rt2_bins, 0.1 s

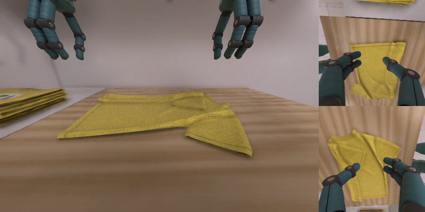R 476 -160 177, 0 0 -100, -100 1 0, 54, tips 0 -36 145, 12 35 146, -12 35 147. L 483 224 176, 1 1 -100, 100 0 1, 50, tips 0 34 146, 12 -33 147, -12 -33 147. Base. Head 0 22. Camera 186 0 151, 93 0 -38, 0 -100 0

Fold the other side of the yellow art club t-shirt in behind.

0 122 129 129 128 128 128 143 128 128 128 128 128 128 128 128 128 123 128 129 128 128 128 150 128 128 128 128 128 128 128 128 128 128 128 128 128 128
